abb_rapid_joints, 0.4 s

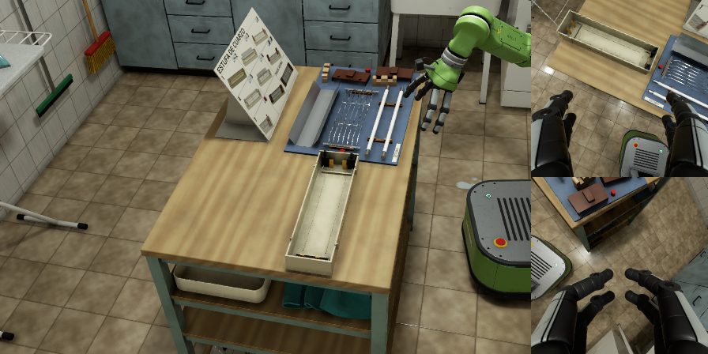R joints 48 -39 69 93 70 -136 55, 369 -407 237, 39 1 -92, 67 -69 27, 15, tips 18 -16 146, 18 16 146, -18 15 147, -18 -15 147. L joints 30 -21 71 75 52 -125 120, 504 399 274, 43 8 -90, 21 -98 1, 126, tips 18 74 147, 18 -74 147, -18 -74 147, -18 74 147. Torso joints 784. Base. Camera 692 1764 1246, 13 -75 -65, -99 -9 -10
T_ROB_R: MoveAbsJ [48.1,-39.1,69.4,92.9,69.6,-136.5,54.9], vmax, fine, tool0;
T_ROB_R: g_MoveTo 15.3;
T_ROB_R: Set_thumb [18.4,-15.7,146.3];
T_ROB_R: Set_index [18.4,15.5,146.5];
T_ROB_R: Set_middle [-18.4,15.4,146.5];
T_ROB_R: Set_ring [-18.4,-15.5,146.5];
T_ROB_L: MoveAbsJ [29.9,-20.9,71.5,74.6,52.3,-124.8,119.7], vmax, fine, tool0;
T_ROB_L: g_MoveTo 126.1;
T_ROB_L: Set_thumb [18.4,74.0,146.6];
T_ROB_L: Set_index [18.4,-74.1,146.5];
T_ROB_L: Set_middle [-18.4,-74.1,146.5];
T_ROB_L: Set_ring [-18.4,74.1,146.5];
Set_torso [783.8];
Set_base [0.0,0.0,0.0];

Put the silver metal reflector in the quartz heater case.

T_ROB_R: MoveAbsJ [47.4,-39.2,69.4,93.0,69.1,-136.3,55.3], vmax, fine, tool0;
T_ROB_R: g_MoveTo 16.0;
T_ROB_R: Set_thumb [18.4,-15.9,146.4];
T_ROB_R: Set_index [18.4,15.5,146.8];
T_ROB_R: Set_middle [-18.4,16.3,147.0];
T_ROB_R: Set_ring [-18.4,-16.3,147.0];
T_ROB_L: MoveAbsJ [30.2,-20.2,71.1,74.0,52.2,-124.5,119.3], vmax, fine, tool0;
Set_base [5.8,9.7,0.6];
